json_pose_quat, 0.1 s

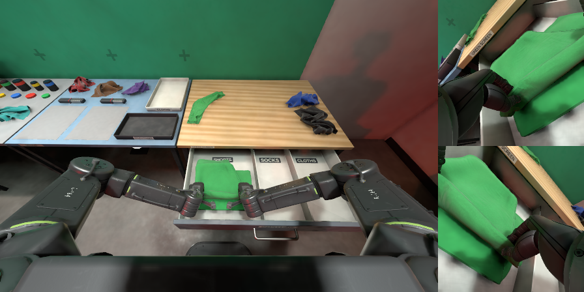R 370 -104 82, -3 0 -100, 100 -1 -3, 3, tips 13 26 105, 18 41 105, 4 42 106, -11 40 103, -23 40 91. L 372 84 82, -3 0 -100, -100 1 3, 1, tips 20 -35 103, 18 -51 107, 8 -46 106, -11 -41 103, -23 -40 92. Base. Head 0 52. Camera 129 0 774, 61 0 -79, 0 -100 0
{"right": {"position": [0.370, -0.104, 0.082], "rotation": [0.011, -0.710, -0.704, 0.013], "gripper": 0.003, "thumb": [0.013, 0.026, 0.105], "index": [0.018, 0.041, 0.105], "middle": [0.004, 0.042, 0.106], "ring": [-0.011, 0.040, 0.103], "little": [-0.023, 0.040, 0.091]}, "left": {"position": [0.372, 0.084, 0.082], "rotation": [0.012, 0.704, -0.710, -0.009], "gripper": 0.001, "thumb": [0.020, -0.035, 0.103], "index": [0.018, -0.051, 0.107], "middle": [0.008, -0.046, 0.106], "ring": [-0.011, -0.041, 0.103], "little": [-0.023, -0.040, 0.092]}, "base": [0.000, 0.000, 0.000], "head": [-0.001, 0.909]}

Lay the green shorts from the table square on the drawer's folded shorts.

{"right": {"position": [0.361, -0.104, 0.076], "rotation": [0.016, -0.710, -0.703, 0.019], "gripper": 0.000, "thumb": [0.019, 0.068, 0.081], "index": [0.014, 0.017, 0.092], "middle": [0.005, 0.029, 0.098], "ring": [-0.010, 0.039, 0.102]}, "left": {"position": [0.363, 0.083, 0.076], "rotation": [0.018, 0.706, -0.708, -0.015], "gripper": 0.000, "thumb": [0.019, -0.069, 0.082], "index": [0.016, -0.023, 0.093], "middle": [0.004, -0.034, 0.099], "ring": [-0.011, -0.039, 0.102]}, "head": [-0.001, 0.907]}
